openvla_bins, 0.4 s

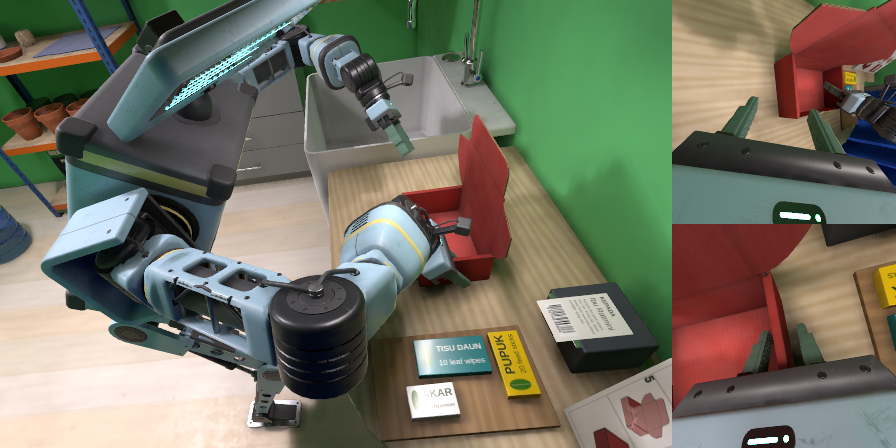R 249 98 760, 70 49 52, 3 70 -71, 36. L 167 -180 901, 54 84 4, -33 26 -91, 70. Base. Camera 1460, -14 -71 -69

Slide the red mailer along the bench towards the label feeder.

122 119 118 128 127 129 84 128 128 128 128 128 128 161 128 128 128
